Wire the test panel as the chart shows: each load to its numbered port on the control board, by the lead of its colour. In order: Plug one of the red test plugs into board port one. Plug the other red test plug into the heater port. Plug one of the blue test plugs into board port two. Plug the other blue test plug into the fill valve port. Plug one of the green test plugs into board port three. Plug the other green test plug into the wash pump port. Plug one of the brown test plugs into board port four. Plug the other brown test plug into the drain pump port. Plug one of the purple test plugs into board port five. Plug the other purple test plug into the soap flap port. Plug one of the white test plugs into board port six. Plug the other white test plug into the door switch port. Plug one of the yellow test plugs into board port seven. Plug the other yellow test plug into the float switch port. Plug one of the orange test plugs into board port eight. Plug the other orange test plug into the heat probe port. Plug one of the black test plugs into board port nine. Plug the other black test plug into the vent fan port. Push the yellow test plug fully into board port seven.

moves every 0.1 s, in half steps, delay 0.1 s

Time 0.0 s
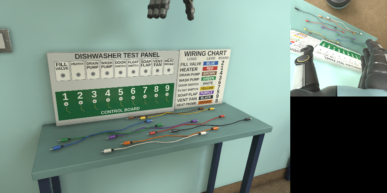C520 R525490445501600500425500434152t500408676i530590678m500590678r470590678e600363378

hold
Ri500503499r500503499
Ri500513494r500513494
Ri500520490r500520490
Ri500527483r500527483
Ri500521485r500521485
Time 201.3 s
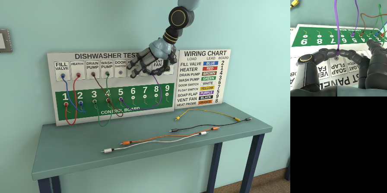C520 R506553477460587528414476454005t500483658i530593676m500511661r470594676e580393420

R495500515
R493502511
R495502510
R497502507
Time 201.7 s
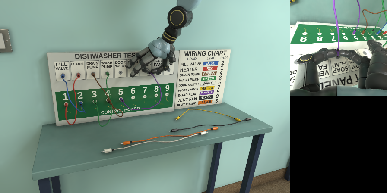C520 R504553480460587528415476454005t500483658i530594676m500511661r470594676e581395422

R496500505
R494498506t500510494i500501500m500485491
R493498507t500511493m500483489
R491498508t500513492m500480488
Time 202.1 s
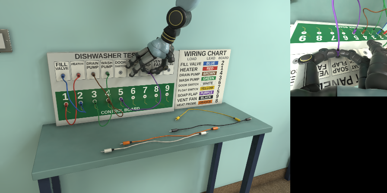C520 R504553481460588528414476454005t500483658i530594676m500511661r470594676e581395422

R492498510t500514491m500478486
Rt500516489m500476483
R494498509t500517488m500473481
hold
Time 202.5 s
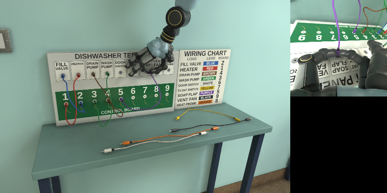C520 R503553481461588528414476454005t500483658i530595676m500511661r470594676e581396423

hold
R494498506t500510494m500484490
R495498503t500501499m500498499
R496498498502500503500t500499500m500501500
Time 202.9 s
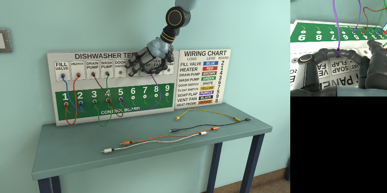C520 R503553482460588528415476454005t500483658i530595676m500511661r470594676e581396423

R499500491504500502500
R503506482506500501500t500499500m500501500
R504512476507500503500t500503500i500530481m500496498r500531481
R503512479505500504500t500501500m500497498
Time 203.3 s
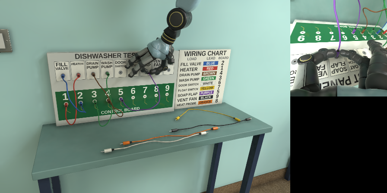C520 R504554479458586531415476453006t500482658i530602673m500512661r470602673e576395418

R503510489504502502500t500507497i500519487m500488493r500519487
Rt500513493i500499501m500480487r500498502
R497502499t500515491i500492506m500478484r500492506
R499498503t500512493i500492506m500482488r500492506
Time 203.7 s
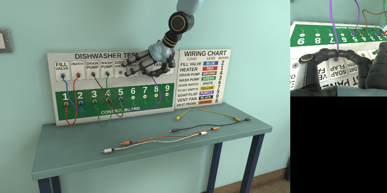C520 R504556477458585533415476453000t500486657i530618663m500506658r470617663e572395416

R500498504t500510495i500493505m500485491r500492506
R498496508t500508496i500494504m500488493r500492505
R496496512t500506498m500491496r500495503
R496496517t500503499i500498501m500495498r500499500
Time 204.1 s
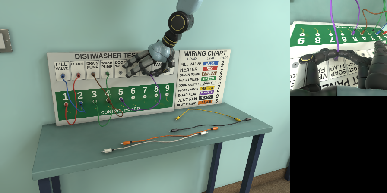C520 R504555478458585533415476453000t500486657i530609669m500507659r470607670e573395416

R496496519i500502498m500496499r500505497
R495496522t500503499i500505496r500506496
R495498522i500506496r500506496
R496496519
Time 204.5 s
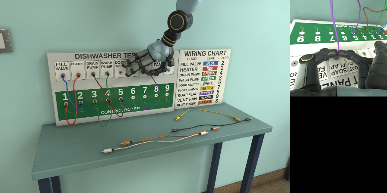C520 R503555480458585532415476453000t500486658i530613666m500508659r470613666e574395418

hold
Rt500504498m500493497
hold
R495498515t500505498i500499501m500492497r500499500
R496500509i500498501m500491496r500499501
R498504501
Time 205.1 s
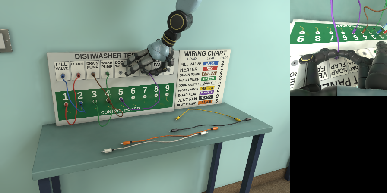C520 R503555480458585533415476454000t500486658i530615665m500508659r470614665e573395417

R499504498t500506497i500498502m500490495r500498502
R502502499m500490495
R502500499t500502498i500501499m500495497r500501499
R503500498t500495500i500507494m500506500r500508494
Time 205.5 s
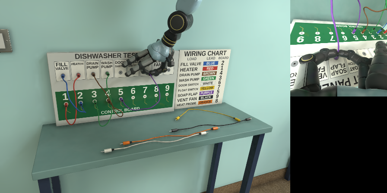C520 R503555479458585533415476453000t500486658i530613666m500508659r470612667e573395417

Rt500491501i500510492m500513501r500512491
Rt500491501i500510492m500514501r500509492
hold
Rt500497500m500504500r500504497
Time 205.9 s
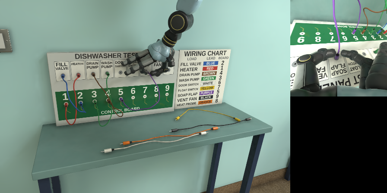C520 R504555479458585533415476453019t500478658i530624658m500520660r470621660e573395417

Rr500503497
Rm500499500r500504496
R501496497
R504492495r500501499
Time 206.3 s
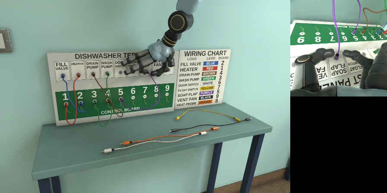C520 R504555479458585533415476453023t500476658i530625657m500522660r470624657e573395417

R513486487
R525478480
R530472462500496500500
R534474441500492500500
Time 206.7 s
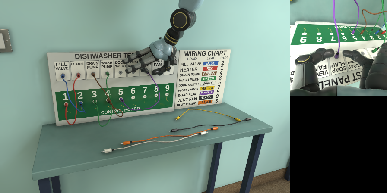C520 R506552476458585533415476453022t500476658i530625657m500521660r470624657e575392415

R527486419499486498500
R516502398498480497500
R501522381498470494500
R486540372497462492500
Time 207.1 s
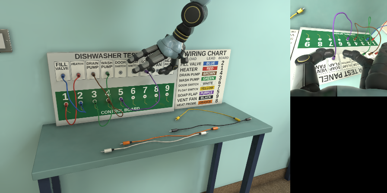C520 R512549457455585527421477443022t500476658i530625657m500521660r470624657e577384406

R469552373496454490500
R459560375496448490500
R447566382496444490500
R437572389497440488500
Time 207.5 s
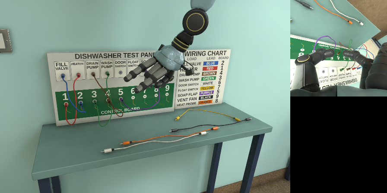C520 R506561430455588510444480420022t500476658i530625657m500521660r470624657e568390407

R428576397499436487500
R420580404501434487500
R421576415503436489500
R423570430504440491500
